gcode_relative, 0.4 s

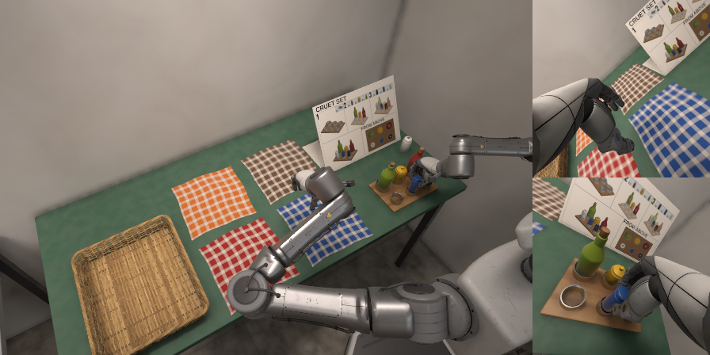R 554 -207 91, 2 2 -100, 99 -11 2, 25, tips 15 31 134, 25 73 135, 6 72 135, -11 68 132. L 562 268 223, 0 0 -100, -100 2 0, 69, tips 12 -8 134, 25 -93 136, 6 -93 135, -11 -95 132. Base. Camera -28 629 1165, 59 -21 -78, -36 -93 -1

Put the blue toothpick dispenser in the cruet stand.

T1 G91 G1 X-0.5 Y0.3 Z-8.5 A0.0 B0.0 C0.0 S9.7
T2 G91 G1 X0.0 Y0.0 Z0.0 A0.0 B0.0 C0.0 S69.0
